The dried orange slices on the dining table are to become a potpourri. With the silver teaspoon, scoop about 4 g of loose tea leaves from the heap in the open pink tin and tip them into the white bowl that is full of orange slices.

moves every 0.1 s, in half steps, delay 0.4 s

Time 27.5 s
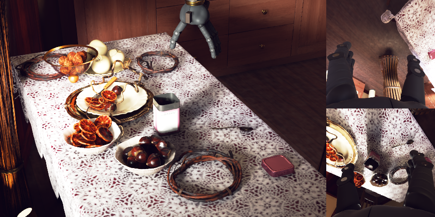C529 R523665650500600500592500460126t500425645i523574647m500574647r477574647e538580730 L668665509500600500408500540126t500576645i523426647m500426647r477426647e701627585

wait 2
R502500499499500498500
R505500496497500497500
R509500495496500495500
R512502493495502494500
R514502491494502492500 L501498502
R516502487493502488500
R519500485490502488500e500504500
R522500482489504486500e497492497
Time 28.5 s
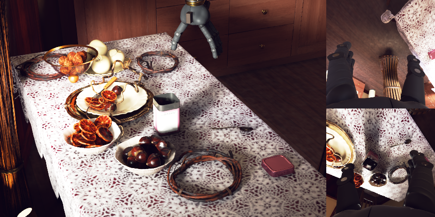C529 R525665649504600498591496459126t500425645i523574647m500574647r477574647e538580731 L668665509500600500408500540126t500576645i523426647m500426647r477426647e701627585

R522500480487504484500e500498500
R524498476485504481500e501508502
R524496473485506481500e503506503
R523494471482508481500e500506500
R522492467481508479500e503506503
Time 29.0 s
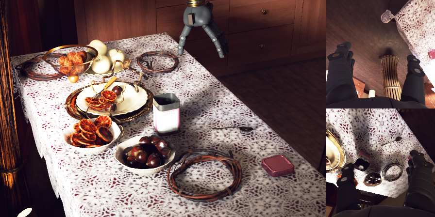C529 R530666645514598489589483458126t500425645i523574647m500574647r477574647e538581731 L668665509500600500408500540126t500576645i523426647m500426647r477426647e701627585

R521488465480510478500e503506503
R518484462478512479500
R514480460478514479500
R510478458475518479500
R503476456474520477500
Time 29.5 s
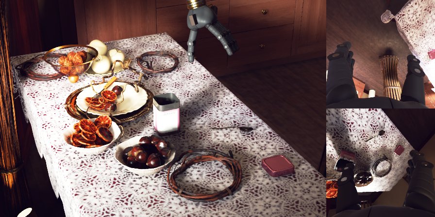C529 R536664636530591472581460457126t500425645i523574647m500574647r477574647e538583731 L668665509500600500408500540126t500576645i523426647m500426647r477426647e701627585

R496474457475522479500
R488470456474524480500
R479468458474526480500
R472470459474530480500
R464472462475532482500
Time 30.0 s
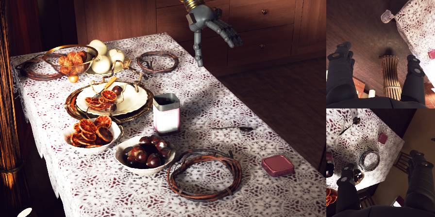C529 R539658624541575448563436457126t500425645i523574647m500574647r477574647e539584732 L668665509500600500408500540126t500576645i523426647m500426647r477426647e701627585

R454472465478536482500
R443474471481538482500
R436478478481540482500
R429484485482542484500
R421490492485544484500
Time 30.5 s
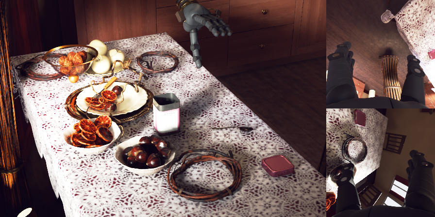C529 R531649613534553422538417460126t500425645i523574647m500574647r477574647e539586733 L668665509500600500408500540126t500576645i523426647m500426647r477426647e701627585

R418498500489546483500
R415504509492548481500
R416510517495548478500
R416518524497550477500
R420528531500552474500
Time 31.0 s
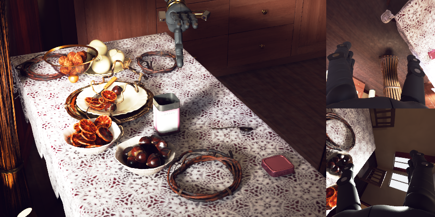C529 R511644608507535407509407465126t500425645i523574647m500574647r477574647e540589734 L668665509500600500408500540126t500576645i523426647m500426647r477426647e701627585

R426538539503550472500
R435546547506548469500
R445552552509546470500
R457560558512544467500
R469564561512542464500
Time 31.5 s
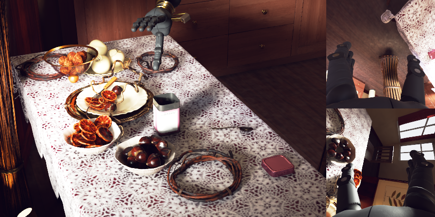C529 R487650615471536411472408472126t500425645i523574647m500574647r477574647e541593735 L668665509500600500408500540126t500576645i523426647m500426647r477426647e701627585

R482568561514538463500
R495570561515534462500
R508568558514532460500
R511560555515526465500
R505544550517514471500
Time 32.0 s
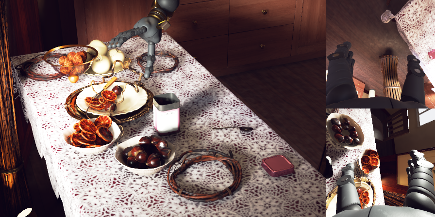C529 R475666631452556432436425484126t500425645i523574647m500574647r477574647e543596736 L668665509500600500408500540126t500576645i523426647m500426647r477426647e701627585

R500530544517506476500
R502524537514502479500
R508522532512498477500
R514518527510496477500
R519512521505494478500
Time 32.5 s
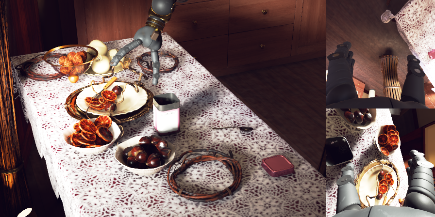C529 R476683646461579452413452492126t500425645i523574647m500574647r477574647e544600737 L668665509500600500408500540126t500576645i523426647m500426647r477426647e701627585

R521508516501492479500
R523504512498492478500
R523500507497490477500
R523494502494490479500
R523492500492490481500
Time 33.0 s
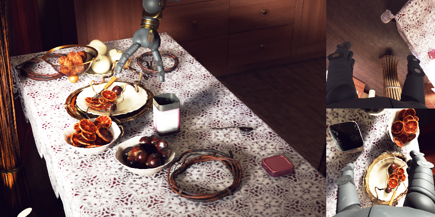C529 R480688654481588458405472486126t500425645i523574647m500574647r477574647e544602736 L668665509500600500408500540126t500576645i523426647m500426647r477426647e701627585

R522490498492490483500
R520488496490490485500
R519486495489490486500
R518484493487490487500
R515482493487490490500
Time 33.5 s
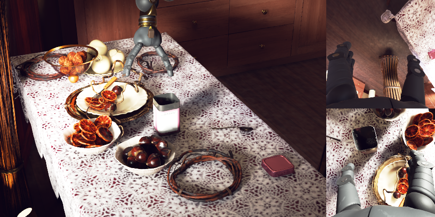C529 R486687655502588452403490478126t500425645i523574647m500574647r477574647e544603736 L668665509500600500408500540126t500576645i523426647m500426647r477426647e701627585

R512484496487492490500
R511484494488494492500
R509484495489494493500
R507486497491494495500
R507488497491496495500
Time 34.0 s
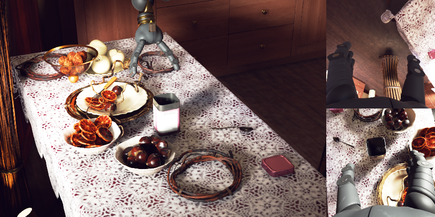C529 R491683653516581443405498469126t500425645i523574647m500574647r477574647e544604735 L668665509500600500408500540126t500576645i523426647m500426647r477426647e701627585

R505490496492496496500
R503492497
R503494497496498498500
hold
hold
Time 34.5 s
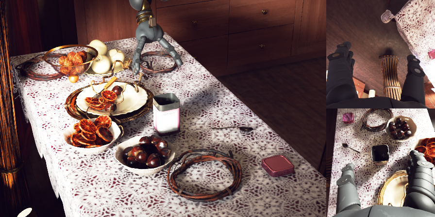C529 R494679651524573436407500464126t500425645i523574647m500574647r477574647e544605735 L668665509500600500408500540126t500576645i523426647m500426647r477426647e701627585

hold
L500502500
R501510502e500510500 L500512500e500510500
R501528502e500528500 L500526500e500528500
R500544500e502544499 L500542500e500542500
R499550498e503554497 L500550500e501546502
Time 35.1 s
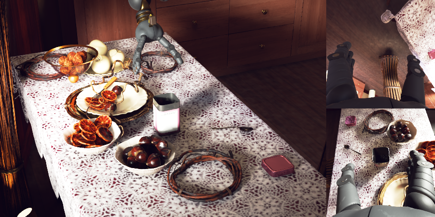C529 R494678651525572435407500464126t500425645i523574647m500574647r477574647e544605734 L668665509500600500408500540126t500576645i523426647m500426647r477426647e701627585

R499550498e503554497 L500550500e501544502
R500546500e502548499 L500546500e501544502
R501538502e498538501 L501538502e500542500
R501526502e495524504 L501526502e499538498
R500512500e495508504 L500512500e499522498
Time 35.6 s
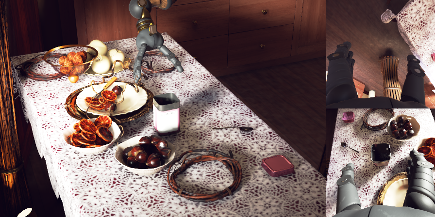C529 R494687651525572435407500464126t500425645i523574647m500574647r477574647e545614734 L668674509500600500408500540126t500576645i523426647m500426647r477426647e701635585

hold
hold
hold
hold
R503508495t500504500i500496500m500496500r500496500
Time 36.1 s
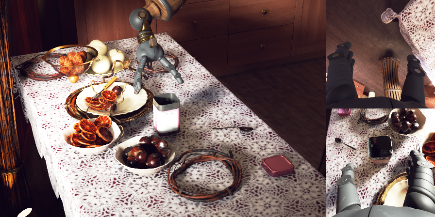C529 R494696651525572435407500464126t500425645i523574647m500574647r477574647e544622735 L668683509500600500408500540126t500576645i523426647m500426647r477426647e701645585

R506516488t500512500i500488500m500488500r500488500
R510528477
R515538467t500510499i500490499m500490499r500490499
R520548461t500507499i500489499m500489499r500489499
R519550459t500506500i500496500m500496500r500496500
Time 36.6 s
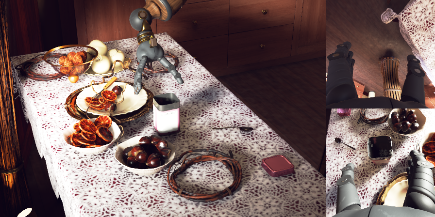C529 R494697650525572435407500464126t500426645i523573647m500573647r477573647e545624734 L668683509500600500408500540126t500576645i523426647m500426647r477426647e701645585

R517544463t500506500i500495500m500495500r500495500
R513534469t500502500 L501498502
R510524477t500506501i500492500m500492500r500492500
R507514487t500502499i500499500m500499500r500499500 L502500499
Rt500504500i500498500m500498500r500498500
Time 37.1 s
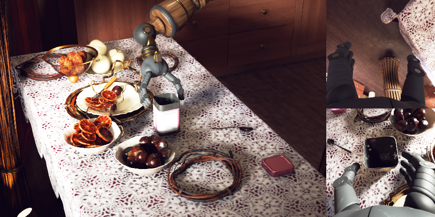C529 R499709641526572435407500464097t500441645i523556646m500556646r477556646e550642725 L668683509500600500409500540126t500576645i523426647m500426647r477426647e701645585

Rt500501499i500502500m500502500r500502500 L501498502
hold
L498500501
Rt500504500i500495500m500495500r500495500
Rt500506500
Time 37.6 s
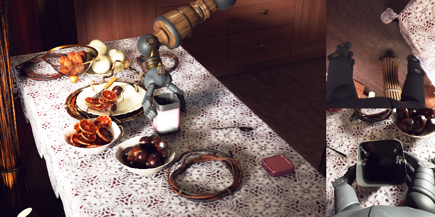C529 R500714636525572435407500463088t500445645i523551647m500551647r477551647e552645721 L668683509500600500408500540126t500576645i523426647m500426647r477426647e701645585

Ri500495500m500495500r500495500
Ri500495500m500495500r500495500
R500500500t500502500i500495500m500495500r500495500
Rt500502500i500495500m500495500r500495500
Rt500503500i500495500m500495500r500495500
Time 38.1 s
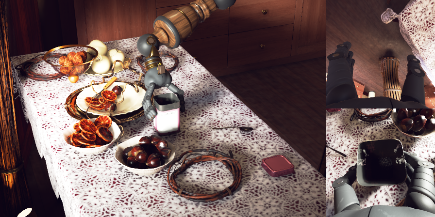C529 R500714636525572435407500463082t500448645i523549647m500549647r477549647e552645722 L668683509500600500408500540126t500576645i523426647m500426647r477426647e701645585

Rt500504500i500495500m500495500r500495500
Rt500504500i500495500m500495500r500495500
Rt500501500i500499500m500499500r500499500
Rt500511500i500495500m500495500r500495500
Rt500522498i500490499m500490499r500490499
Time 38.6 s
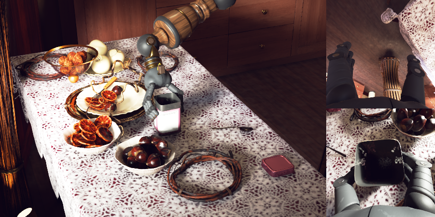C529 R500714636525572435407500464073t500452645i523542647m500543647r477543646e552645721 L668683509500600500408500540126t500576645i523426647m500426647r477426647e701645585

Rt500530495i500486498m500485498r500485498
Ri500486498
R500498500t500529495i500483498m500483498r500483498
hold
hold
